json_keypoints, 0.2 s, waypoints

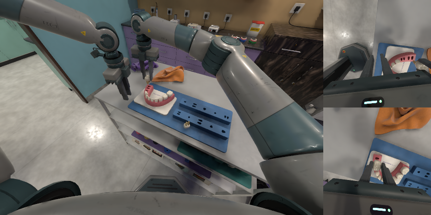R 674 111 129, 0 1 -100, -25 -97 -1, 32. L 519 197 128, 0 -1 -100, 99 -17 1, 25. Base. Camera 133 5 511, 63 3 -77, 5 -100 0
{"right": {"points": [673.8, 110.5, 249.3, 680.4, 136.6, 129.5, 667.4, 86.0, 129.1]}, "left": {"points": [518.6, 198.2, 247.9, 541.4, 192.8, 128.0, 496.9, 200.6, 127.7]}, "base": [0.0, 0.0, 0.000]}

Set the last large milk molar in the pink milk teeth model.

{"right": {"points": [677.4, 115.1, 224.7, 678.4, 133.2, 104.2, 668.5, 91.9, 105.4]}, "left": {"points": [518.6, 198.3, 247.8, 541.4, 193.0, 128.0, 496.9, 200.8, 127.7]}}
